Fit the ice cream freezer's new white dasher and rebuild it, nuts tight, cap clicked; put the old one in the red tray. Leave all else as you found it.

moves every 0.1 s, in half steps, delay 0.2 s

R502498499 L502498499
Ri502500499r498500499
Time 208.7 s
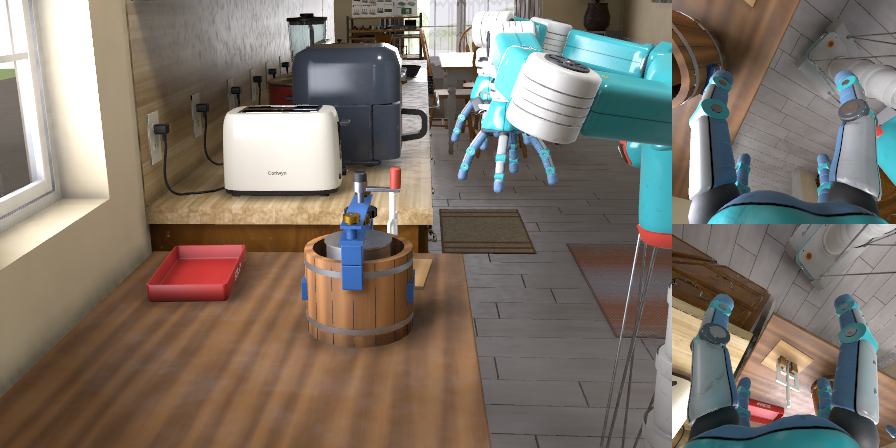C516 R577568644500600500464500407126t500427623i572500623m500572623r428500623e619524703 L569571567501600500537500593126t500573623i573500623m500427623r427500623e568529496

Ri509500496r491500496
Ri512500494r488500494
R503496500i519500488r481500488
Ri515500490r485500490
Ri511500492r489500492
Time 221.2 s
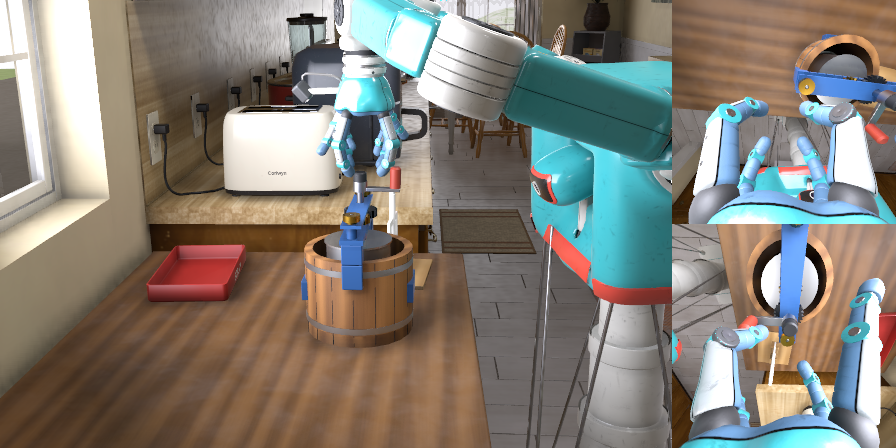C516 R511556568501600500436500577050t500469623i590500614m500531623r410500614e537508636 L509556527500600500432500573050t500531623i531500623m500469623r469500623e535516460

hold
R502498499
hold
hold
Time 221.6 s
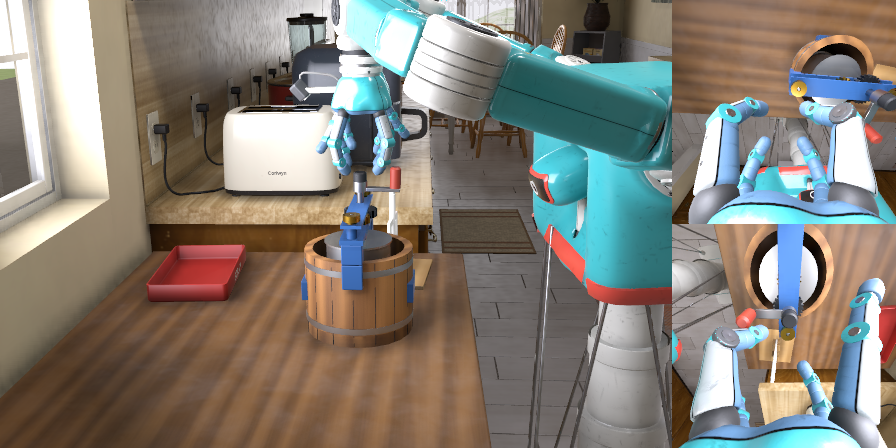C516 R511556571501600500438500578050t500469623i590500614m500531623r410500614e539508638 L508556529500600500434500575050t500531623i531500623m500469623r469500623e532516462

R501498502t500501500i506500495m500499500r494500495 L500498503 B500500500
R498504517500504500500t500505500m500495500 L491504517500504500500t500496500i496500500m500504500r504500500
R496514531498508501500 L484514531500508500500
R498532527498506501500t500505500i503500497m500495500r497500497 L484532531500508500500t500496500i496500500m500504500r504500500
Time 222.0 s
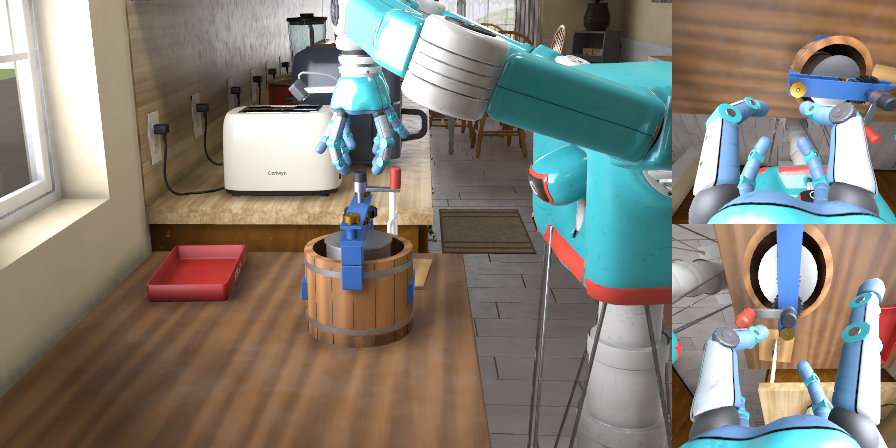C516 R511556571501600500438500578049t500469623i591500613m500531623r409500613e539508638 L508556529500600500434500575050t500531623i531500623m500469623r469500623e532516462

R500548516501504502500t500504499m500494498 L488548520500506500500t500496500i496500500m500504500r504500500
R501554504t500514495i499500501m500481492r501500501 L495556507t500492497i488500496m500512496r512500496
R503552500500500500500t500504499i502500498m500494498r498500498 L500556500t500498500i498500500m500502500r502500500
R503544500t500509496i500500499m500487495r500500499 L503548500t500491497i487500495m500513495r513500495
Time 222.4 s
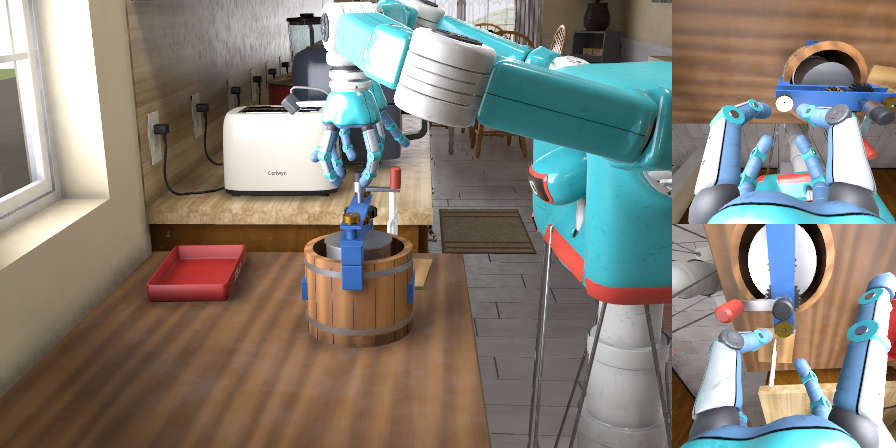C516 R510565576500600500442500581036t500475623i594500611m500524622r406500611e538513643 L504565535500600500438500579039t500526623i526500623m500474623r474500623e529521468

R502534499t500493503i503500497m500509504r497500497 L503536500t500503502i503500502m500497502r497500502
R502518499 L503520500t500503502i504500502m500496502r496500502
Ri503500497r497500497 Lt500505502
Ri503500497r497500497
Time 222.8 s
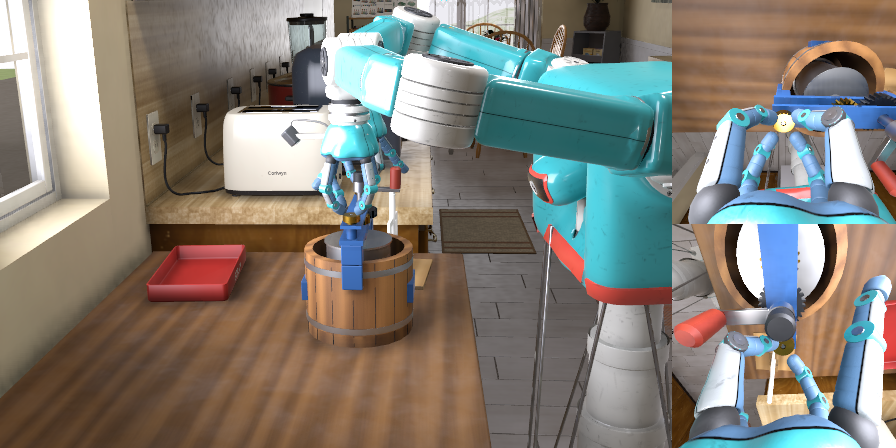C516 R510574576500600500442500581023t500480621i592500612m500517620r408500612e537517644 L504575535500600500438500579028t500521622i519500621m500481621r481500621e528526467

Ri503500497r497500497
L502498499
R503502500i505500495 L502502499
R503506500 L502506499
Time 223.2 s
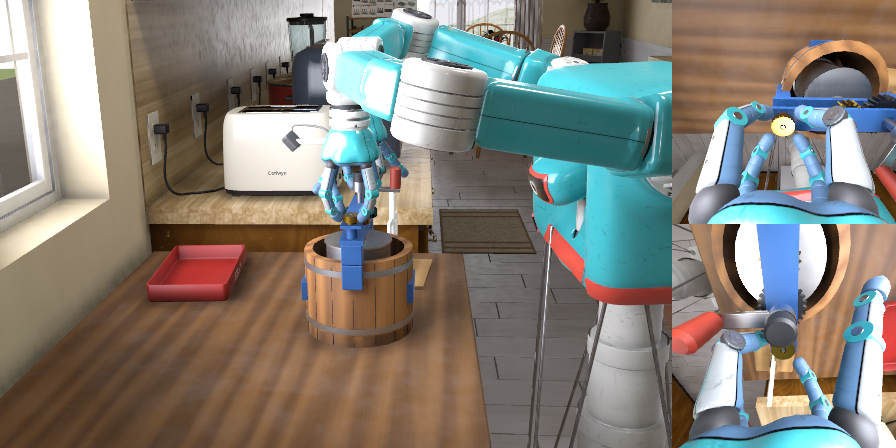C516 R510575576500600500442500581035t500475623i592500612m500524623r408500612e537517644 L504576535500600500438500579036t500525623i524500623m500476623r476500623e528526467

R502508499i503500497 L501508502
R502508499i503500497 L501508502
R503498500 L503498500
R501496502 L502494499
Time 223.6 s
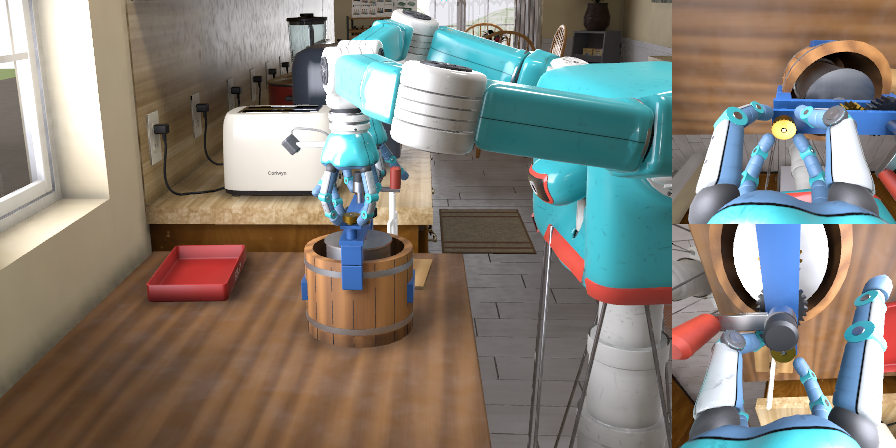C516 R510576576500600500442500581036t500475623i593500611m500524623r408500612e537517644 L504577535500600500438500579036t500525623i524500623m500476623r476500623e528527467

Ri505500495
Rt500499500
Ri503500497
Ri503500497
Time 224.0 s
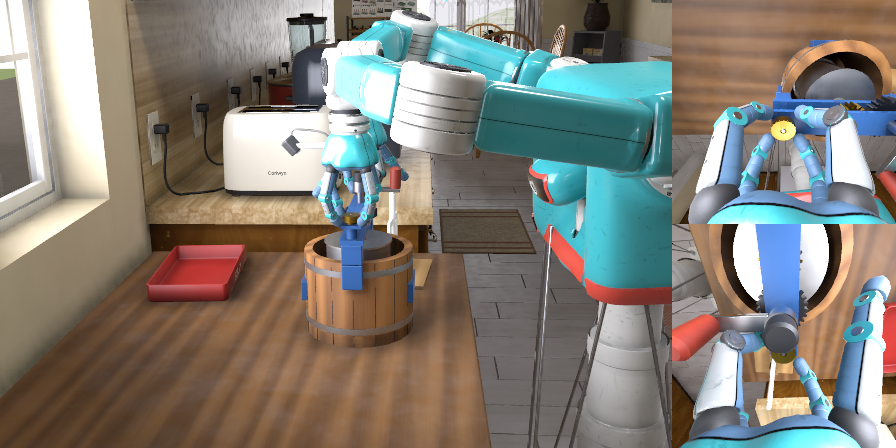C516 R510576576500600500442500581035t500476623i592500612m500524623r408500612e537517644 L504577535500600500438500579036t500525623i524500623m500476623r476500623e528527467

hold
L502500499
L500506500
L500508500
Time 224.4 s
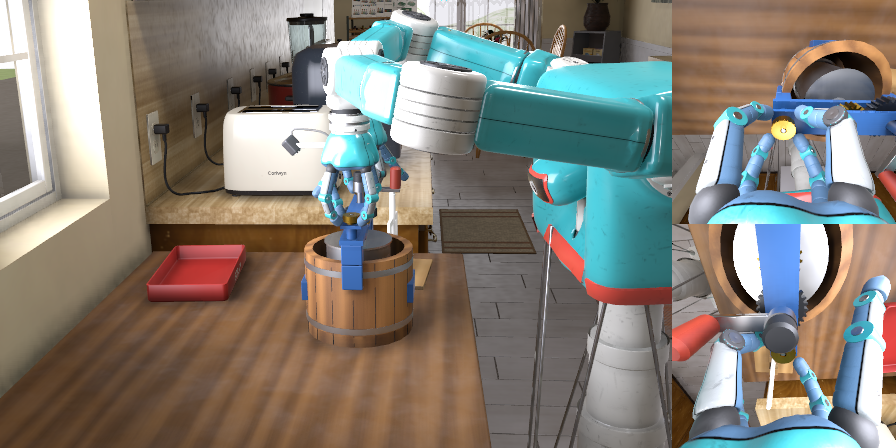C516 R510576576500600500442500581036t500475623i592500612m500524623r408500612e537517644 L504577535500600500438500579036t500525623i524500623m500476623r476500623e528527467

L502496499
hold
hold
hold
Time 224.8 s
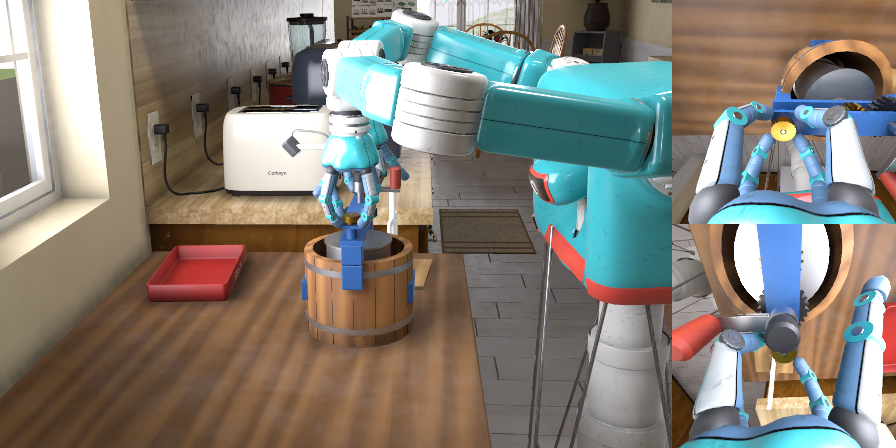C516 R510576576500600500441500581036t500475623i592500612m500524623r408500612e537517644 L504577535500600500438500579036t500525623i524500623m500476623r476500623e528527466

hold
hold
R503494500t500501500m500499500 L502496503t500498499i498500499m500502499r502500499
R504492499t500505498i503500497m500493498r497500497 L502494503t500494498i492500497m500508497r508500497
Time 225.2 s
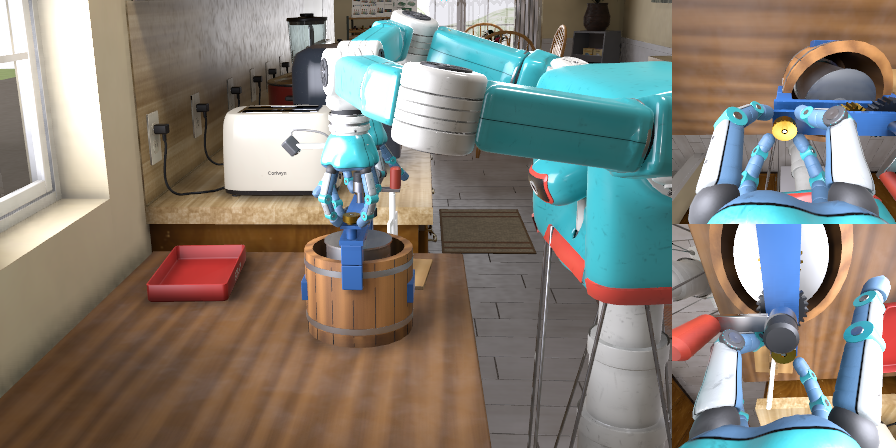C516 R510576576500600500441500581036t500475623i592500612m500524623r408500612e537517644 L504577535500600500438500579036t500525623i524500623m500476623r475500623e528527466

Rt500503500i504500496m500498500r496500496 L503492500t500489496i485500494m500515494r516500494
R502496499t500504501m500496501 Lt500485494i479500490m500521490r521500490
Rm500498501 Lt500499502i505500502m500495502r495500502
Rt500504500m500496500 Lt500501501i498500500m500502500r502500500
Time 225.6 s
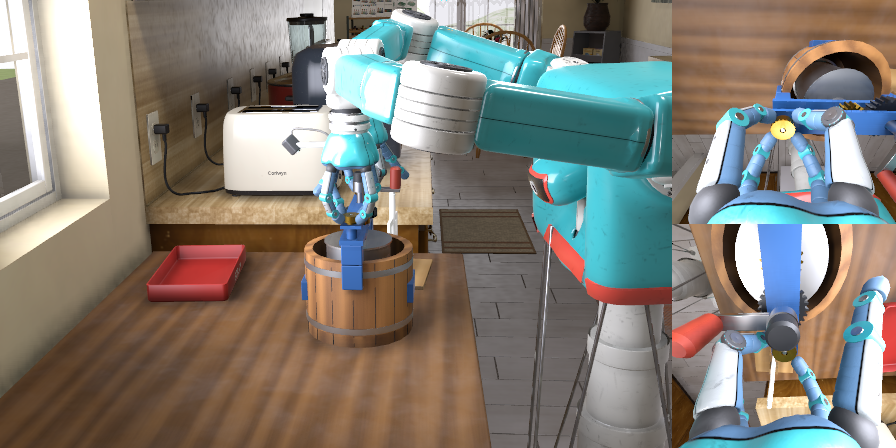C516 R511575576500600500441500581029t500478622i592500612m500521622r408500612e537517644 L504577535500600500438500579023t500518621i518500621m500482621r483500621e528527467

Rt500505498i504500497m500493498r496500497 L503496500t500495497i489500495m500512495r511500495
Rt500511495i501500499m500485493r499500499 Lt500488493i479500489m500522488r521500489
Rt500516491i498500502m500477487r502500501 Lt500488493r519500490
Rt500516491i494500504m500477486r505500504
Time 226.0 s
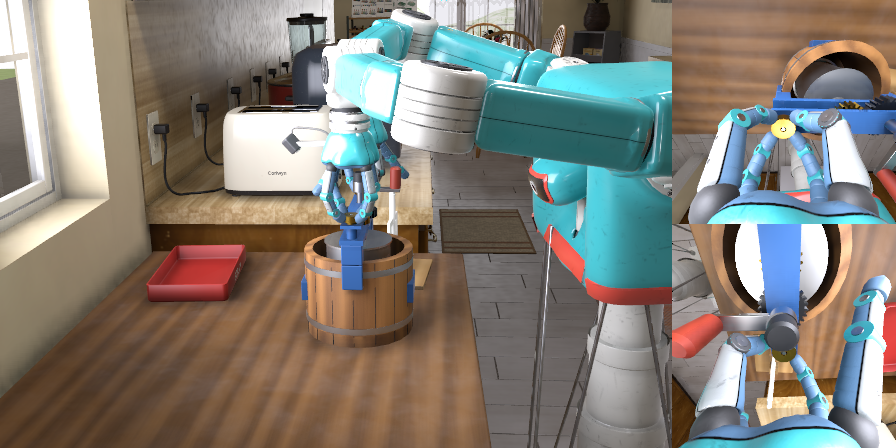C516 R510575576500600500441500581024t500481623i593500612m500519623r407500612e537517644 L504577535500600500438500578023t500518622i518500621m500482622r482500621e528527467

Ri495500504m500478487r505500504 Lr517500491
R503496500500490500500t500515492i495500504r505500504 L503496500500490500500
R503496500500452500500i494500504r506500504 L503496500500452500500
R503496500500414500500r506500504 L503496500500414500500
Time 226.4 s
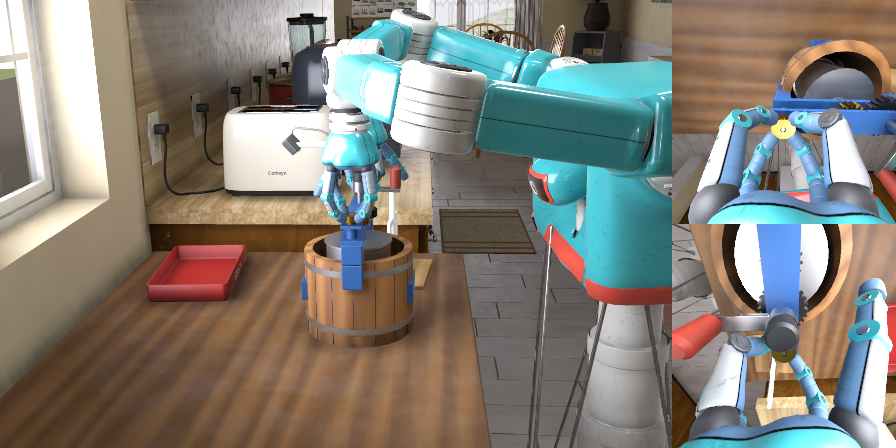C516 R510576576500600500441500581020t500483622i589500614m500516622r411500614e537517644 L504577535500600500437500578020t500516621i517500621m500483621r484500621e528527467

R503496500500396500500 L503496500501398502500
R503496500500392500500i496500502r505500503 L503496500501394502500
R503496500500392500500i496500502r503500502e497510500 L503496500500390500500
R503496500500392500500t500511494m500483491 L501496502502390499500t500492496i486500493m500514493r513500494
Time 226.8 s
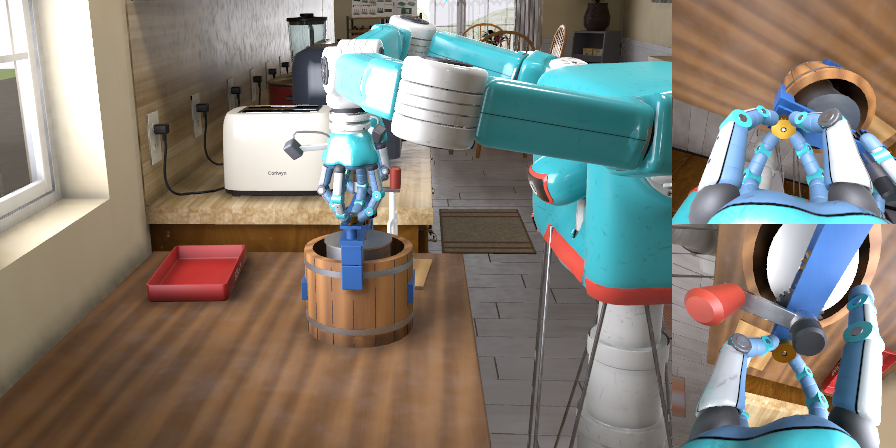C516 R510576576500600500408500538020t500483622i583500618m500517622r416500618e536520644 L504577535500600500406500535020t500516621i517500621m500483621r484500621e529525467

R503496500500390500500t500504499i501500500m500494498r499500499 L503496500500390500500t500497499i495500498m500505498r505500498
R503496500500404500500t500499500i503500499m500501500r498500499 L503496500500406500500t500501500i501500500m500499500r499500500
R503496500500482500500t500498500m500502500 L501498502500482500500t500501500m500499500
R502498499500566500500t500497499m500502499e502486496 L503498500500564500500
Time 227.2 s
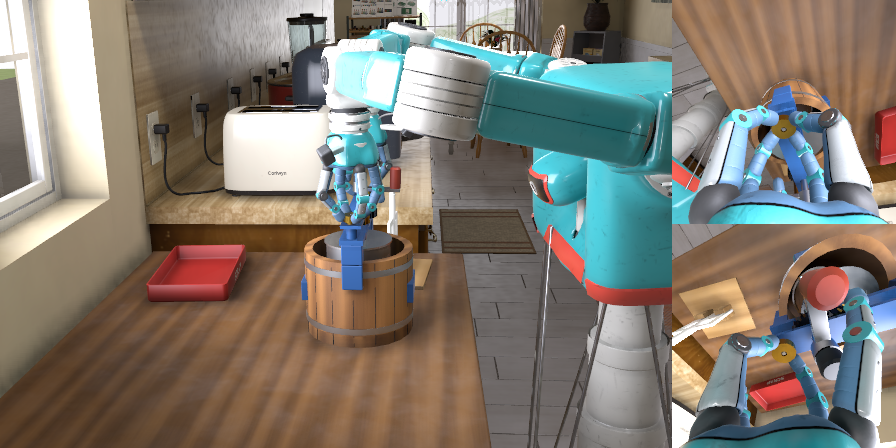C516 R510575576500600500409500458021t500483622i581500620m500517622r419500620e535523644 L504577535500600500411500454021t500517621i517500621m500483621r483500621e529523467

R502498499500602500500 L503498500500602500500
R503496500500608500500t500498500i501500499m500502500r498500498 L503498500500610500500
R503496500500610500500t500498501i507500495m500503501r493500495 L503498500500610500500t500499499
R501498502501610502500t500501501i513500490m500498501r487500490 L503498500498610501500t500501501i500500501m500500501r499500501
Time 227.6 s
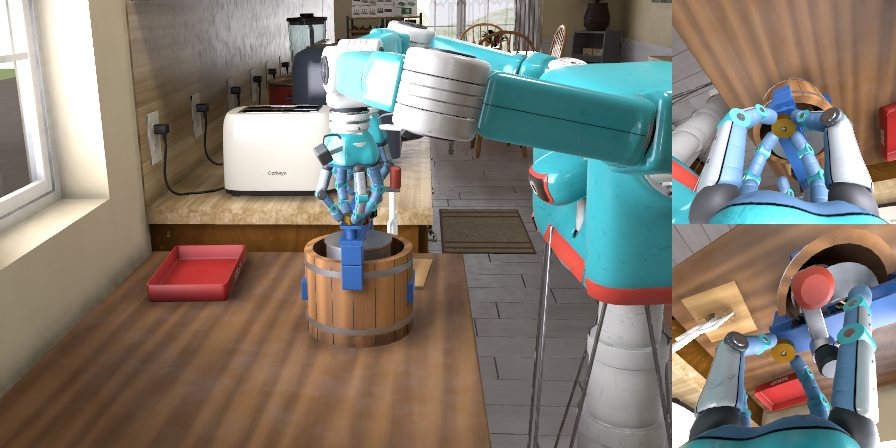C516 R511575575500600500400500493027t500480622i584500619m500520622r416500619e536521644 L504577535500600500401500489024t500519621i519500621m500481621r482500621e529524467

R501498502501610502500t500503501e505480496 L502498499498610501500t500495498i491500497m500508497r508500497
R503496500500602500500m500496500 L500498500500602500500t500494498i489500496m500511496r510500496
R503496500500562500500t500502499m500497499 L501496502500562500500t500493497i488500494m500512494r512500495
R502498499500510500500t500507497i499500500m500489495r501500500 L501496502500512500500t500493497i488500494m500512494r512500494
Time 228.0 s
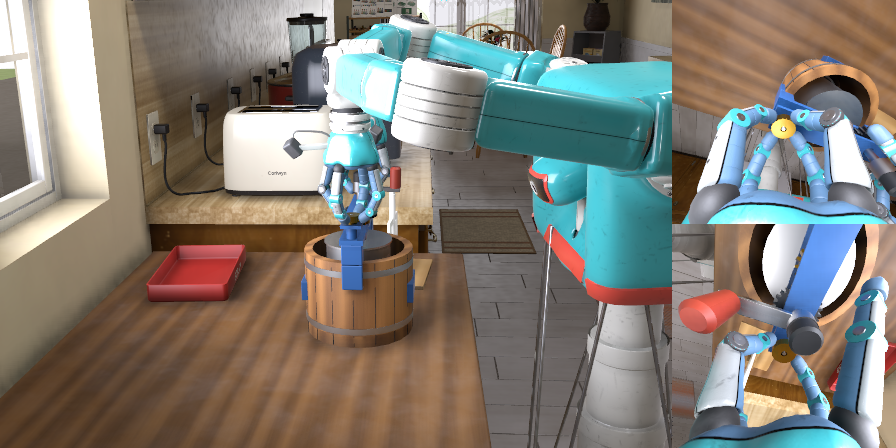C516 R510575576500600500421500562026t500480623i593500611m500520623r407500611e536518644 L504577535500600500419500558024t500519621i519500622m500482622r482500621e528526467

R503498500498456501500t500513493i496500503m500480489r504500503 L501496502501456502500i487500493m500513493r513500493
R503496500498414501500t500516492i495500504m500476487r505500504 L501496502501414502500t500492496i485500492m500516492r515500492
R503496500500396500500t500514492i495500504r505500504 L501496502500394500500t500490495i482500490m500518490r517500491
R502496499502392499500i495500504r505500504e497508500 L501496502500390500500
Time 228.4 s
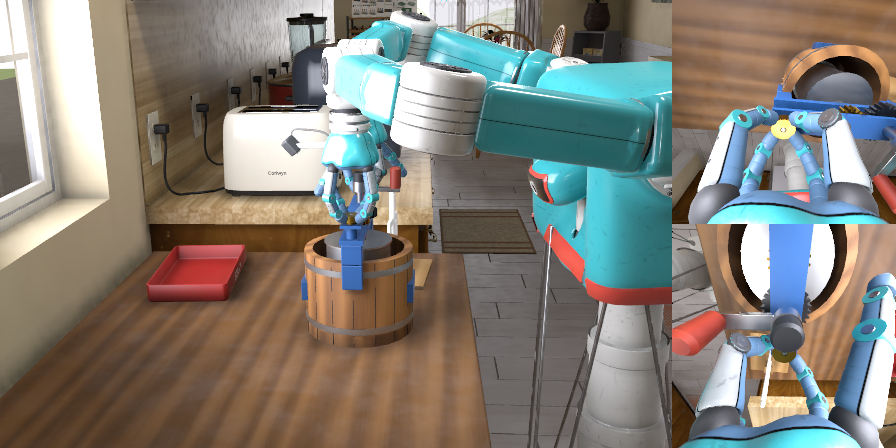C516 R511576576500600500430500571021t500483622i594500611m500517622r406500610e536518644 L504577535500600500427500568020t500516621i517500621m500483621r484500621e528527467

R502496499500390500500i495500504r505500504 L503496500501388502500m500518490
R503496500500390500500t500511495m500483491 L503496500501388502500t500492496i486500493m500514493r513500493
R503496500500392500500t500504498i501500499m500494497r499500499 L503496500502390499500t500497499i495500498m500505498r505500498
R503496500500406500500t500499500i503500498m500501500r497500498 L503496500502406499500t500501500i501500500m500499500r499500500
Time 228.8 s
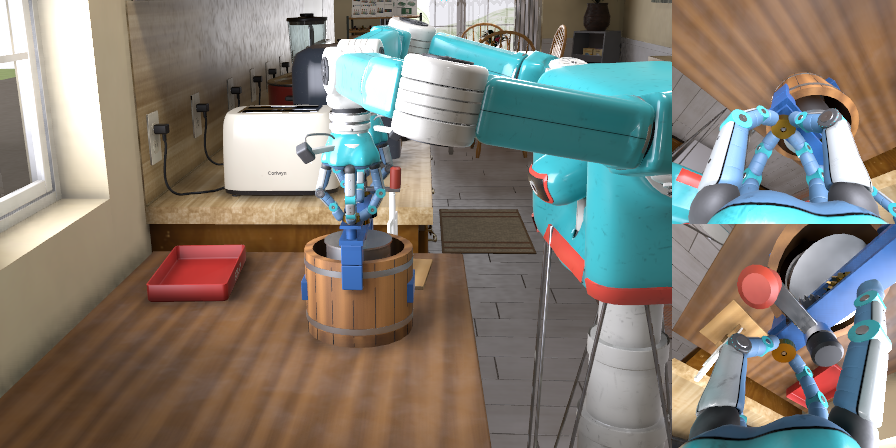C516 R510575576500600500400500498019t500484622i588500615m500516622r412500615e536521644 L504577535500600500400500494019t500516621i517500621m500484621r484500621e529524467

R503498500500482500500t500498500m500502500 L503496500500482500500t500502500i502500500m500498500r498500500
R503498500500566500500t500497500m500503500e502488496 L503496500500564500500
R502496499500602500500 L503498500500602500500
R503496500500608500500 L502498499498610501500
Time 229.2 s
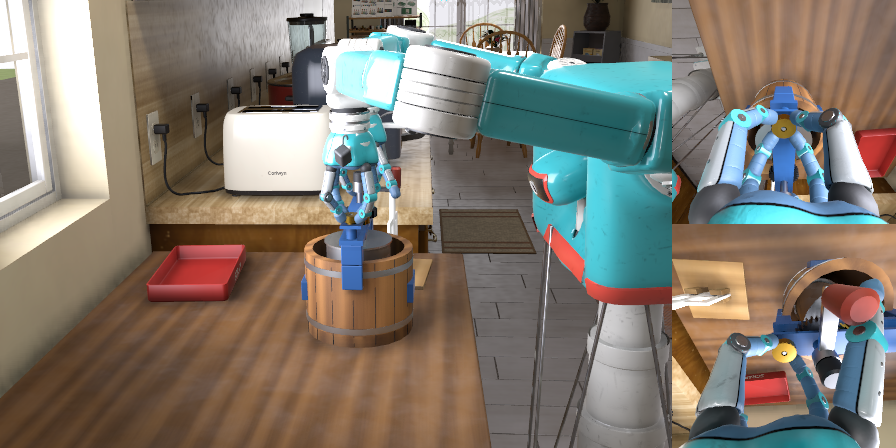C516 R510575576500600500415500447023t500482622i590500614m500518623r410500614e535524645 L504577535500600500417500444023t500518621i519500621m500482621r483500621e529523467

R503498500500610500500t500499500i503500497m500502500r497500497 L501498502498610501500r501500500
R503498500500610500500t500502501i506500495m500497501r494500495e505478496 L503498500500610500500t500501501i500500501m500500501r500500501
R500496500500610500500t500503501 L502496499500608500500t500495499i491500497m500509497r508500497
R500496500501602502500 L502496499500600500500t500489495i482500491m500518491r517500491
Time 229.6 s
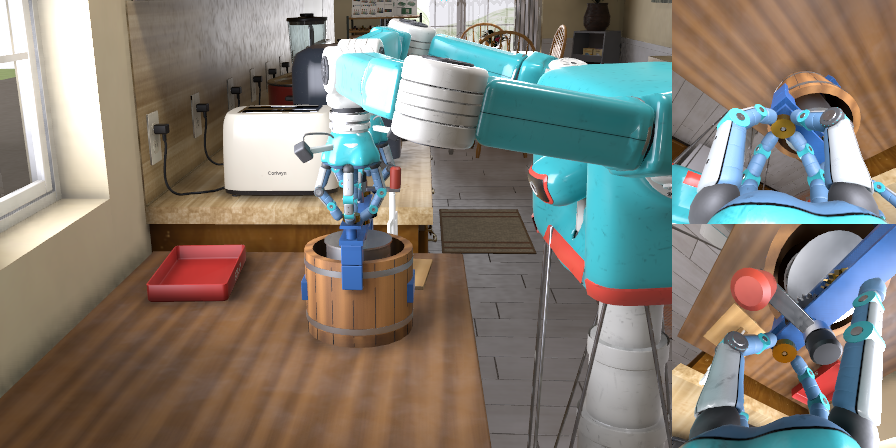C516 R511575576500600500403500525027t500480622i591500613m500520623r409500613e536521644 L504577535500600500402500521025t500519621i520500621m500481621r482500621e528526467

R503498500501562502500t500504498i502500498m500493497r498500498 L501498502500562500500
R503498500500510500500t500501500i501500499m500498500r499500499 L501496502500512500500t500493497i488500494m500512494r512500495
R503498500500456500500t500501500m500499500 L501496502501456502500t500493497i487500494m500513494r512500495
R503496500500414500500m500498499 L501496502501414502500t500492496i485500493m500515493r514500493
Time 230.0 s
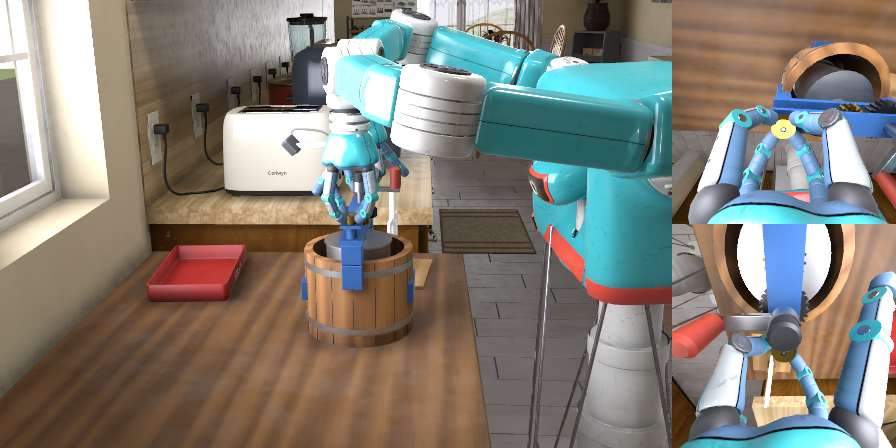C516 R511575576500600501440500580022t500482623i596500609m500518624r404500609e537517643 L504577535501600500437500577020t500517621i517500621m500483621r484500621e528528467

R503496500500396500500t500505498i499500501m500492496r501500501 L501496502500396500500t500490495i483500491m500517491r516500491e504482499
R500498500499392498500t500507496i495500504m500488494r505500504 L501496502500392500500t500489494i482500490m500518490r517500490
R502498499499390498500t500505497m500490496e497514502 L503496500500390500500i481500490
R503498500500394500500i495500504r505500504 L503496500500392500500r517500490
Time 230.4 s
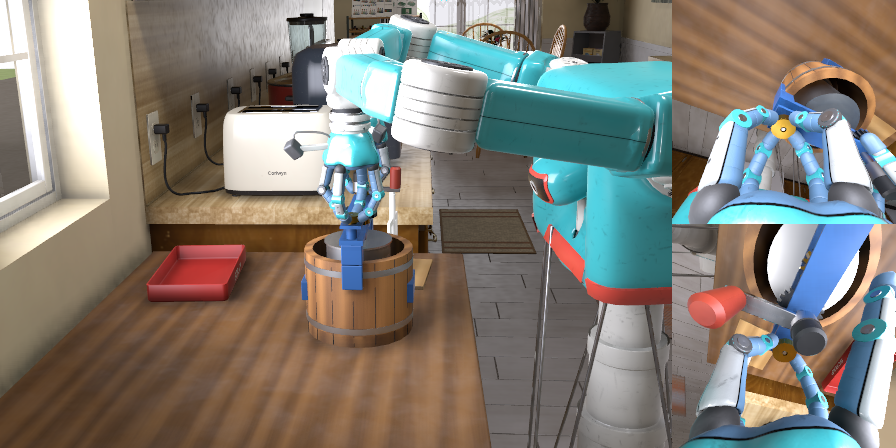C516 R511575576500600500408500539022t500483623i596500609m500518623r404500609e536520644 L504577535500600500406500535020t500517621i517500621m500484621r484500621e529526467

R503496500500408500500t500508497i495500504m500488495r505500504 L503496500500406500500m500518490
R503496500500426500500t500510496i495500504m500485493r505500504 L503496500500426500500
R503496500500458500500i494500504r506500504 L503496500500458500500
R503498500500486500500t500509496i494500504m500487494r506500504
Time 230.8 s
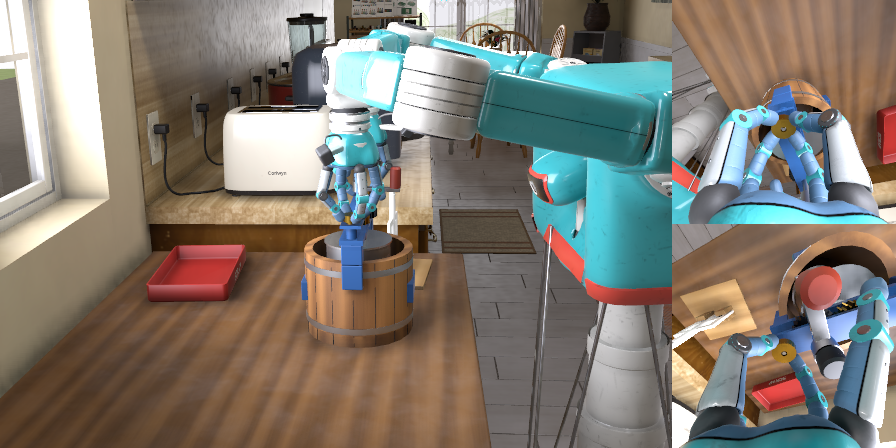C516 R510575576500600500407500463021t500483623i590500613m500517623r410500613e535523644 L504577535500600500409500458020t500517621i517500621m500484621r484500621e529523467

Rt500507497i495500503m500489495r505500503
Rt500506497i495500503m500490496r505500503
Rt500505498i497500502m500492497r503500502
Rt500504498i499500501m500493497
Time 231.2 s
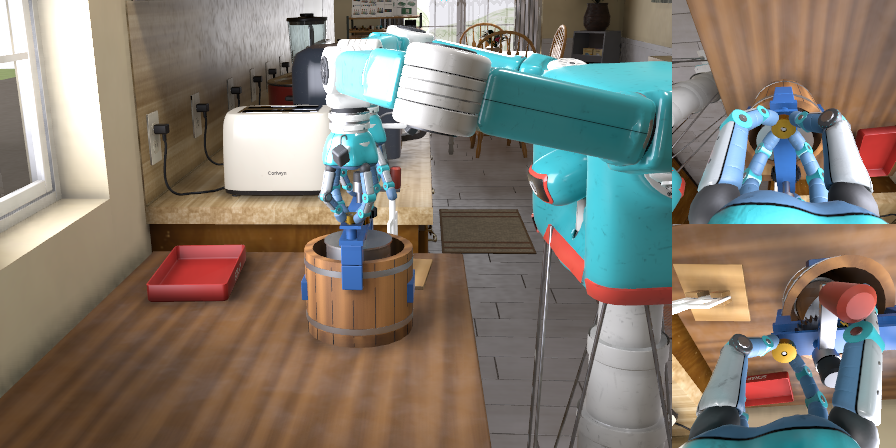C516 R510575576500600500416500446020t500483623i583500618m500517623r417500618e535524644 L504577535500600500418500442020t500517621i517500621m500484621r484500621e529522467

Ri501500499r499500499
Rt500503498i503500498m500494497r497500498
Ri504500497m500494498 L504496502
Rt500505498i502500498m500493497
Rt500508497i499500500m500489495r501500500
Rt500510496i496500502m500486494r502500501
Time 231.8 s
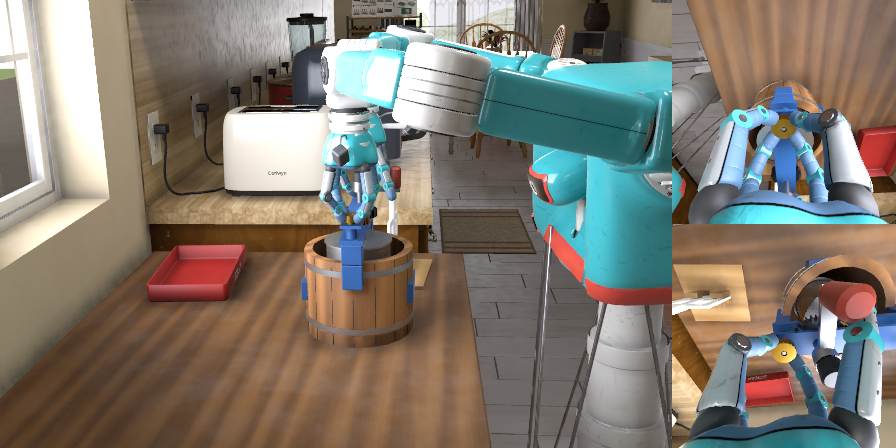C516 R510575576500600500416500446021t500483623i584500618m500517623r416500618e535524644 L504577535500600500418500442020t500517621i517500621m500484621r484500621e529522467

R503496500500498500500t500505498i499500501m500493497r501500501 L503496500500498500500t500494498i490500496m500509496r509500496
Rt500499500i501500499m500501500r499500499 Lt500499500i499500500m500501500r501500500
R503496500500514500500t500498500i502500499m500502500 L503494500500514500500t500501500i501500500m500499500r499500500
R502496499500546500500t500496500m500503500 L503496500500546500500t500501500i501500500m500499500r499500500
R502496499501576502500t500496500m500503500r499500500e503484498 L503498500500576500500
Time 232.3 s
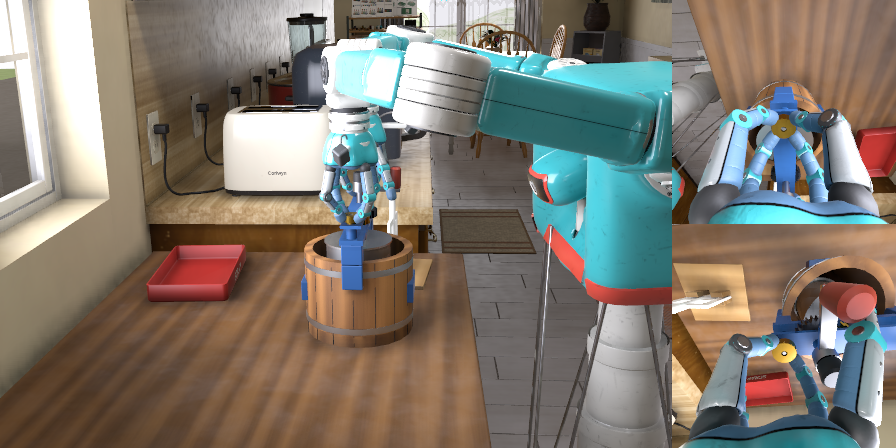C516 R510575576500600500416500447022t500482623i583500618m500518623r417500618e535524644 L504577535500600499418500443022t500518622i518500622m500483622r483500621e529522467

R503496500501596502500i503500499m500504500r497500499 L503496500500596500500t500500499
R503496500498604501500t500498500i507500495r493500496 L503496500500604500500i499500499
R503498500498608501500i509500494r491500494 L501498502500608500500r501500499
R503498500500610500500t500505500i508500493m500495500r490500492e505480496 L501498502500610500500t500497499i494500498m500505498r505500498
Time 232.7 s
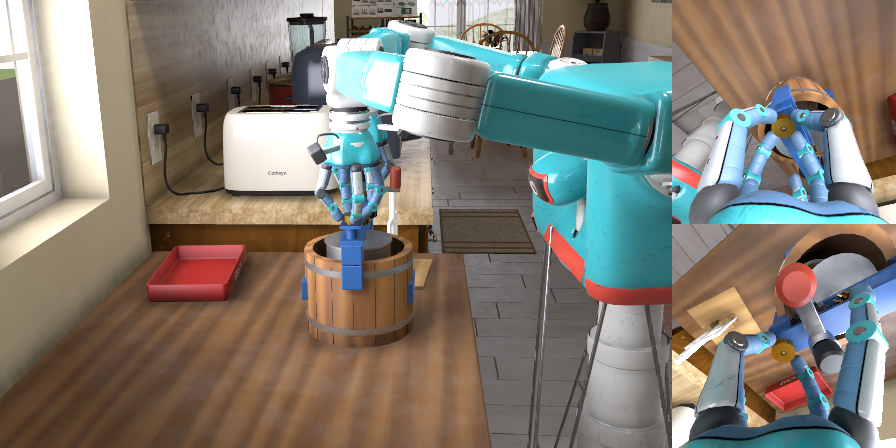C516 R511575576500600500400500504030t500478623i586500617m500521623r414500617e536521644 L504576535500600500400500500025t500519622i520500622m500482622r482500622e529524467

R501496502500610500500t500504500i507500494 L502498499500610500500t500492497i485500494m500514494r513500494
R500496500500582500500t500505500 L502496499501584502500t500489495i482500491m500518491r516500492
R503498500500536500500t500504498m500493497r498500498 Lt500493497i486500494m500513494r512500495
R502498499500484500500t500510495i501500499m500485492r502500502 L501496502500482500500
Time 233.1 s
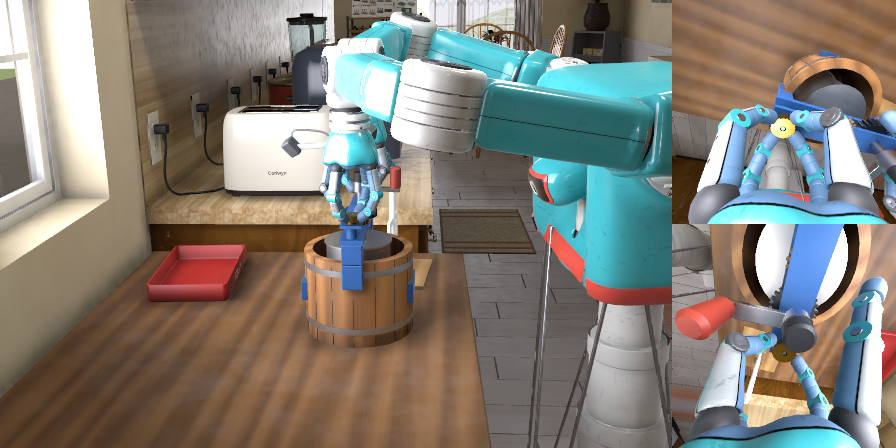C516 R511575576500600500434500575025t500481623i592500612m500519624r405500610e537517644 L504577535500600500431500572020t500517621i518500621m500484621r484500620e528527467

R503496500500434500500t500514492i497500502m500478487r505500504 L501496502500434500500t500493497i486500493m500514493r513500494
R503496500500402500500t500513493i495500504m500480488r505500504 L501496502500404500500t500492496i484500492m500515492r514500493
R502496499500392500500t500514493i495500504m500478488r505500504e497512502 L501496502500392500500t500490495i482500490m500518490r516500491
R502496499500392500500i497500502m500478487r505500504 L503496500500390500500t500489495i480500489m500519489r517500490
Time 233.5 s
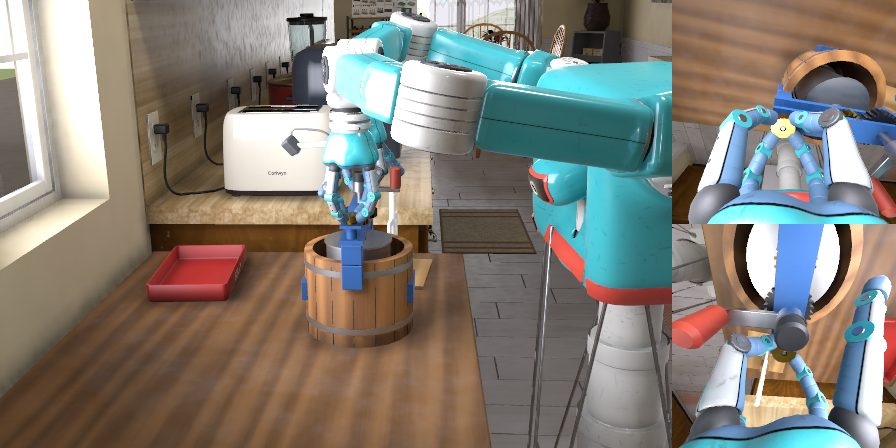C516 R511575576500600500418500557020t500483622i590500614m500517622r407500611e536520644 L504577535500600500416500554020t500517621i518500622m500484621r485500621e528526467

R503496500500390500500t500514492i498500501r505500504 L503496500501390502500
R503496500500390500500t500508497i499500500m500489495r502500501 L503496500500390500500t500494497i489500495m500510495r509500495
R503496500500390500500t500500499i501500499m500501500r498500498e498510501 L503496500500390500500t500500499i500500501m500499500r501500500
R503496500500440500500t500499500i500500501m500502500r497500497 L503496500500440500500t500502500i502500500m500498500r499500500
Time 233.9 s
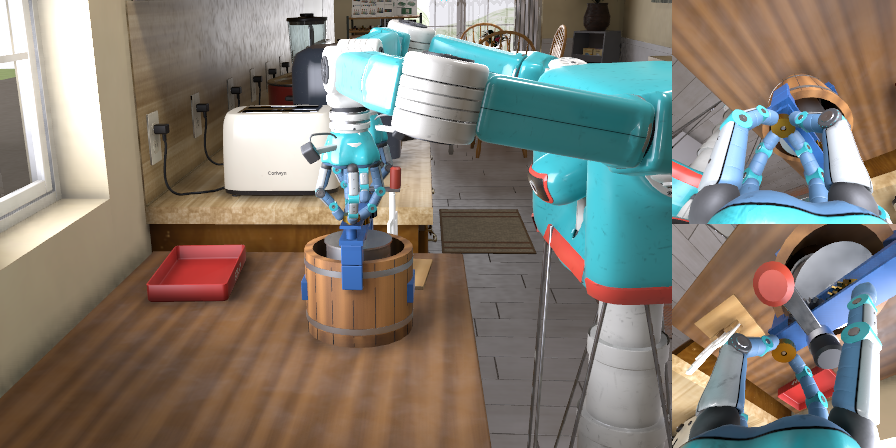C516 R510575576500600500401500488019t500483622i585500617m500516622r411500615e535522644 L504577535500600500401500484019t500517621i517500621m500484621r485500621e529524467

R503496500500530500500t500497500m500502500r496500497 L503496500500530500500r499500500
R502496499500588500500t500497500i499500501m500502500 L503498500500588500500
R502498499500606500500i501500499 L503498500500606500500
R503498500500610500500i506500496m500503500 L503498500500610500500
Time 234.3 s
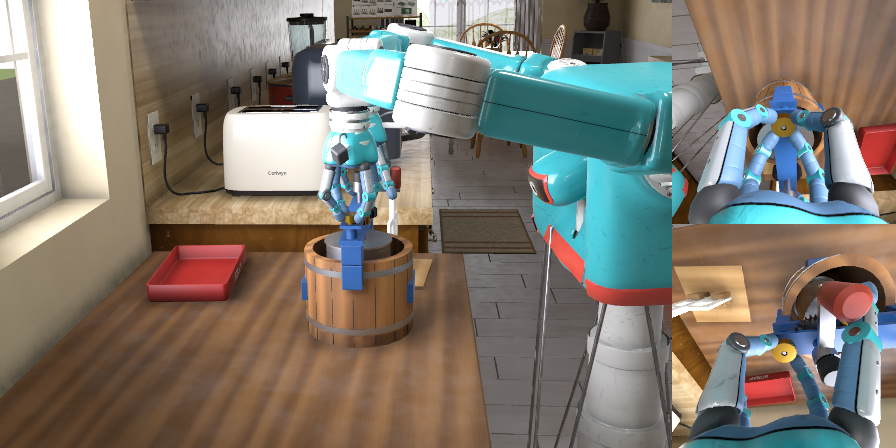C516 R511575576500600500411500455024t500482622i586500617m500519623r413500616e535523644 L504576535500600500413500451024t500519621i520500622m500482621r483500621e529523467

R501496502501610502500t500498500i505500497r497500497e506480501 L502498499500610500500
R503496500500610503500t500503501i511500491m500496500r492500493 L502498499498610501500t500499502i503500501m500501502r500500502
R503498500498608501500t500503501m500496500 L503496500498610501500m500499502
R503498500500582500500 L503496500500584500500m500497501r496500501
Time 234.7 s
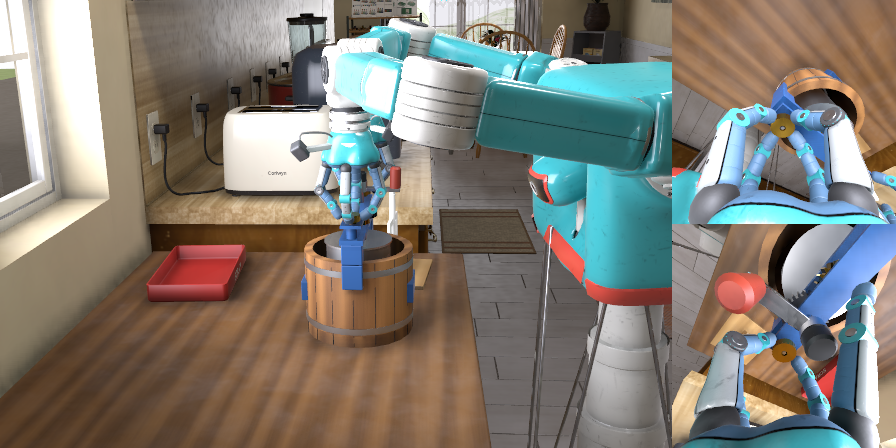C516 R510575576500600500406500535029t500479622i587500616m500521623r412500615e536520644 L504577535500600500405500531024t500519621i520500622m500482621r483500621e528526467

R500496500500538500500t500501499m500497499 Lt500499499i496500499m500504498r503500498
R502496499500484500500t500507496i498500501m500489495r498500498 L500498497500482500500t500491496i484500494m500516493r514500494
R503498500500434500500t500513493i495500504m500481490r501500501e500504503 L502498499500432500500t500486492i476500488m500524487r523500488
R503498500500402500500t500515492i495500504m500478487r504500503 L501496502501404502500t500485492i479500489m500523487r522500488
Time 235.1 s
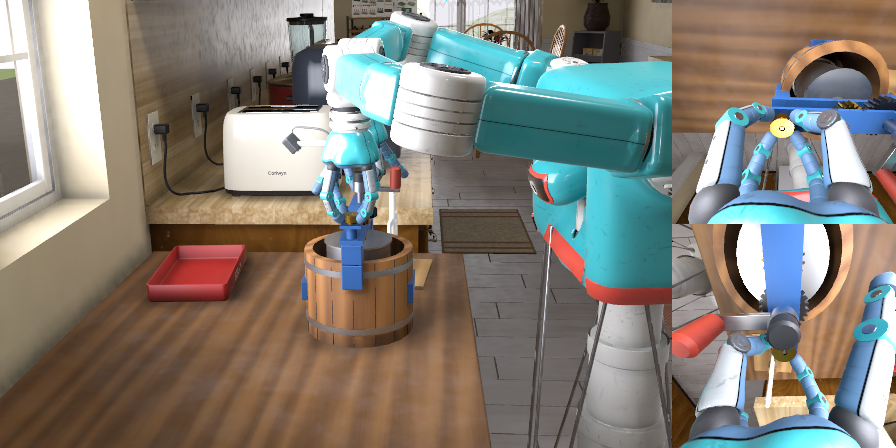C516 R510575576500600500441500580024t500481623i596500609m500519623r407500612e537518644 L504576535500600500437500578024t500518623i522500623m500480623r481500622e528527467

R503496500500392500500t500515492i495500504m500478487r504500503 L501496502501394502500t500491495i487500494m500515492r514500493
R503496500500390500500i495500504r505500503 L503496500500390500500t500491496m500515493
R503496500500390500500t500514493i494500504r505500503 L503496500500390500500
R503496500500392500500t500507497i499500501m500489495r501500501e497510500 L503496500500390500500t500495498i493500497m500508497r507500497
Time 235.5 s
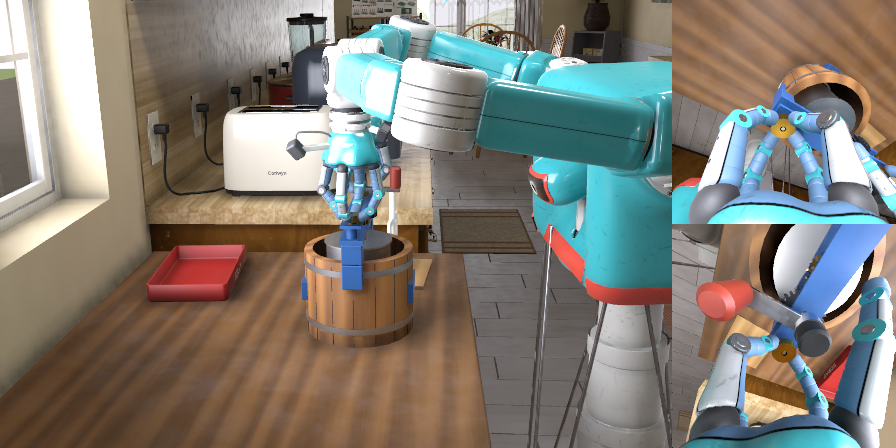C516 R510575576500600500404500529020t500483622i591500613m500516622r411500615e536520644 L504577535500600500403500525019t500516622i517500621m500484622r485500621e528526467

R503496500500392500500t500499500i503500498m500499500r497500498 L503496500500390500500t500499500i499500500m500501500r501500500
R503496500500440500500t500498500m500501500 L503496500500440500500t500501500i501500500m500499500r499500500
R503498500500528500500t500497500m500502500 L503498500500530500500t500502500i502500500m500497500r498500500
R503498500500588500500m500502500r497500498 L503498500500590500500t500502499i502500499r498500499
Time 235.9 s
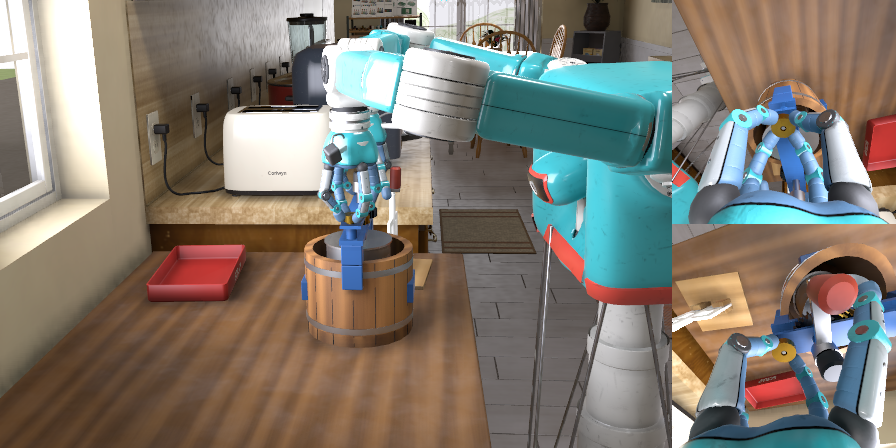C516 R510575576500600500414500449021t500483622i588500615m500517623r412500616e535523645 L504576535500600500417500445021t500517622i518500622m500483622r484500622e529523467

R503496500500608500500r497500498e504482499 L503498500500608500500
R503496500500610500500m500501499 L503498500500608500500i501500500
R502496499500610500500t500499500i503500498m500502500r496500497 L503498500500608500500
R502498499500610500500t500503501i506500495m500497501r492500493 L503496500498610501500t500498502i499500502m500503501r501500502
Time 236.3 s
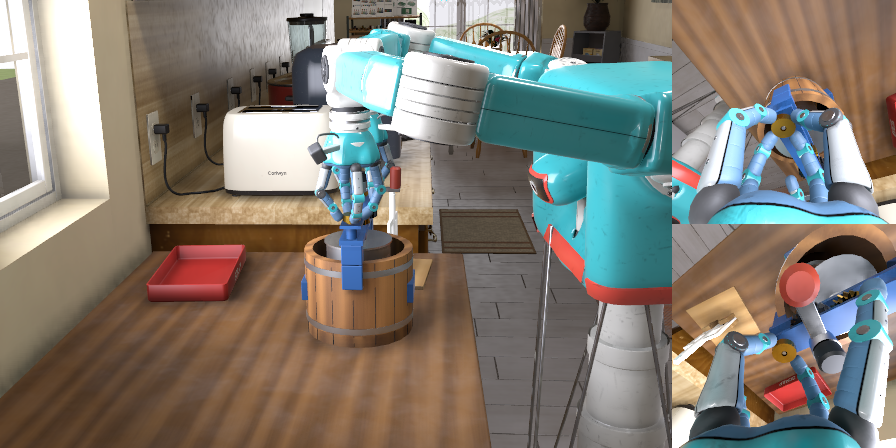C516 R511575576500600500400500494026t500480622i590500613m500520623r412500616e536522644 L504576535500600500401500490026t500520622i521500621m500481622r482500622e529525467

R501498502501608502500t500503501m500497501r493500494e505482496 L502496499498610501500
R503496500501582502500t500503501 L502498499500584500500t500497501i497500501e500502497
R503496500500538500500t500504498i501500499m500494497r497500497 L502498499500538500500t500499500i499500500m500502499r501500500
R500498500500484500500t500508496i498500501m500487494r501500500 L500496500500482500500t500493497i491500496m500511495r509500496
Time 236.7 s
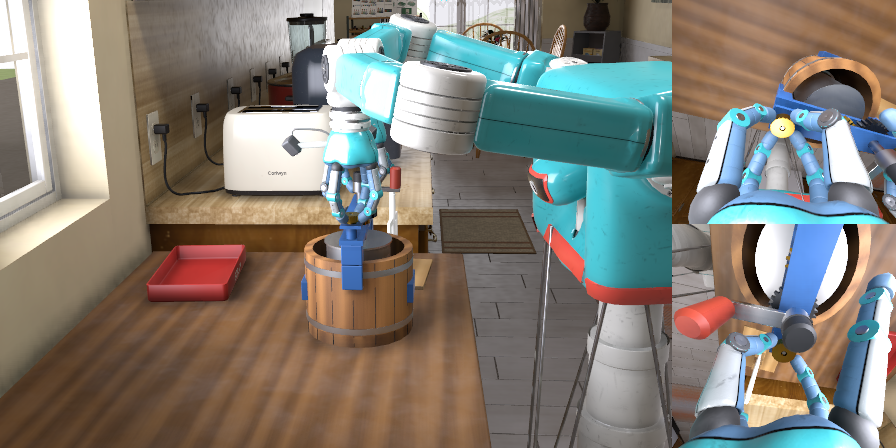C516 R510575576500600500428500570024t500481623i595500610m500519623r407500612e536518644 L504576535500600500425500567024t500518623i521500623m500481624r482500623e528527467

R501498502500432500500t500509495i495500504m500485492r504500503 L501498502500432500500t500488494i484500492m500517491r516500492
R503496500500402500500t500510495i494500505m500485492r505500504 L501496502501404502500t500490494i486500493m500516492r514500492
R503496500500394500500t500512493i495500503m500482490r504500503 L503496500501394502500t500492496i489500495m500514493r511500494
R502496499500392500500t500513493i497500502m500481490e497510500 L503496500500390500500t500493496i490500495m500513494
